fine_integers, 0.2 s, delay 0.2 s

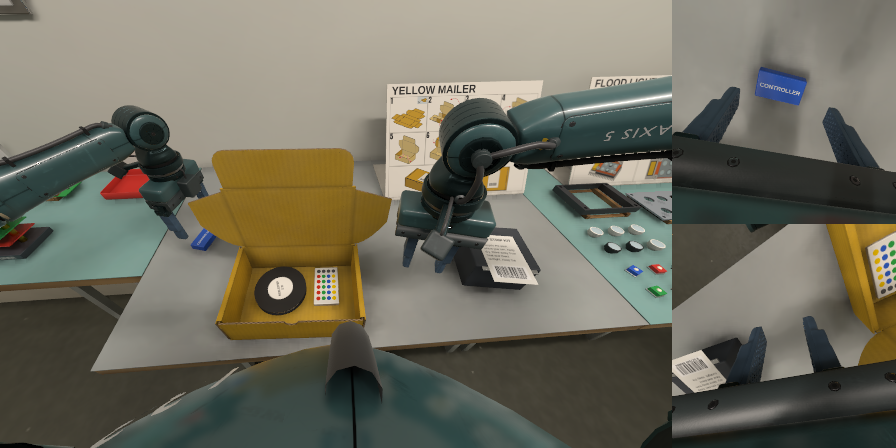R 348 -125 938, 0 -1 -100, 18 98 -1, 40. L 490 346 875, 1 0 -100, 99 -13 1, 88. Base. Head 3 46. Camera 110 4 1261, 70 3 -72, 5 -100 0
34787,-12527,93804,2903,31222,-218,3983,48964,34567,87470,23570,20710,74,8797,0,0,0,500,7979

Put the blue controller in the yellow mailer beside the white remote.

34792,-12511,93796,2899,31223,-219,3983,48659,34483,82795,24101,20080,70,8797,-5,-3,1,487,7976
